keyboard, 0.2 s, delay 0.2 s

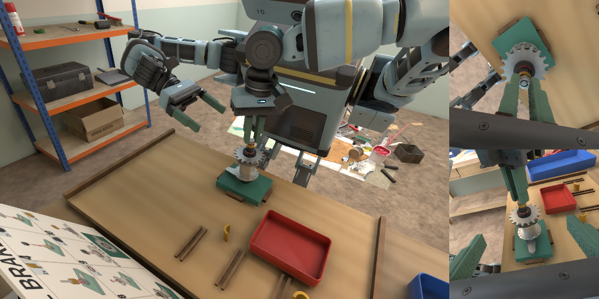R -21 297 549, 81 34 -48, -51 0 -86, 110. L 87 314 490, 0 100 1, -98 0 -20, 14. Base. Camera 495, 4 59 81, 100 -6 0

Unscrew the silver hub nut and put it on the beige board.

L> q1 x14
